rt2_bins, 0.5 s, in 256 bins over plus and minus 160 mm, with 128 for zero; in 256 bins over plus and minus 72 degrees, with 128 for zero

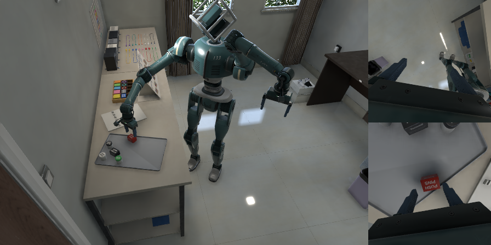R 570 -325 878, 1 0 -100, -12 -99 0, 64. L 314 475 1216, 0 0 -100, 0 -100 0, 110. Base. Camera 1342 524 1984, -64 -36 -68, -49 87 0

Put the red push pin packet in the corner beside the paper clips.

0 129 126 107 127 129 129 107 128 128 128 128 128 128 0 128 128 128
